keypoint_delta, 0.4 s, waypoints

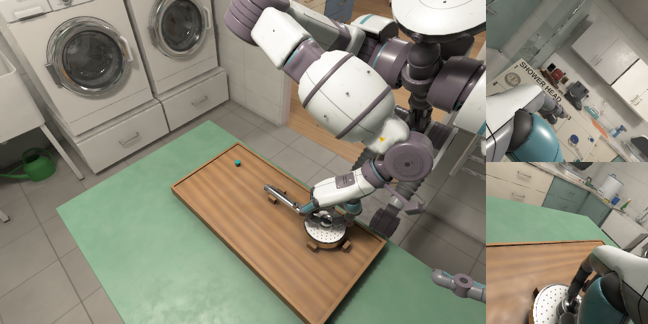R 174 624 393, -5 100 -2, -99 -5 15, 13, tips 24 35 132, 26 81 135, 9 55 79. L 251 425 103, -94 19 27, 28 7 96, 119, tips 21 13 152, 30 -130 154, 6 -130 154. Camera 701, -3 71 70, 100 5 0

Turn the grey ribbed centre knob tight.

R502501494484499505517500519t500505498i500497498m500501500 L501500500499500499499500499t500500500
